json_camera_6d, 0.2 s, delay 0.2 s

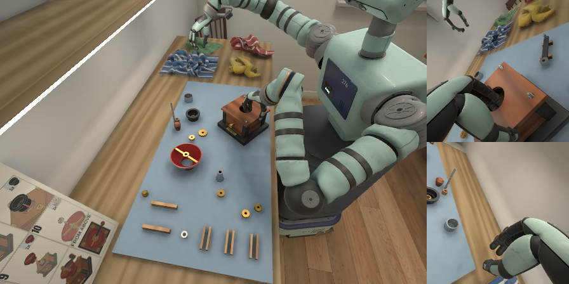R -55 -404 869, 0 65 76, -94 27 -23, 17, tips 12 24 105, 18 54 105, 3 54 105. L 142 -103 735, 0 63 78, 64 60 -48, 35, tips 12 -8 105, 17 -55 106, 3 -55 105. Camera 594, 0 -66 -76
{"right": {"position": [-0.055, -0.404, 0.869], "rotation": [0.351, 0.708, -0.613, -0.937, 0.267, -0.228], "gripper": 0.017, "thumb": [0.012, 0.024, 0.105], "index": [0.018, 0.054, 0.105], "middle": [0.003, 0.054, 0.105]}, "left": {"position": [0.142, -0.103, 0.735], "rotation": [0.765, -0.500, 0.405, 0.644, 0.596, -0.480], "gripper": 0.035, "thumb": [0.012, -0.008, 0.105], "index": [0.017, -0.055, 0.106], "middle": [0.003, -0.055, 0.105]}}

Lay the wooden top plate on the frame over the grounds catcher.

{"right": {"position": [-0.055, -0.404, 0.869], "rotation": [0.351, 0.708, -0.613, -0.937, 0.267, -0.227], "gripper": 0.017, "thumb": [0.013, 0.024, 0.105], "index": [0.018, 0.055, 0.105], "middle": [0.003, 0.055, 0.105]}, "left": {"position": [0.142, -0.101, 0.738], "rotation": [0.765, -0.501, 0.405, 0.644, 0.596, -0.479], "gripper": 0.039, "thumb": [0.012, -0.005, 0.104], "index": [0.017, -0.058, 0.106], "middle": [0.003, -0.058, 0.106]}}
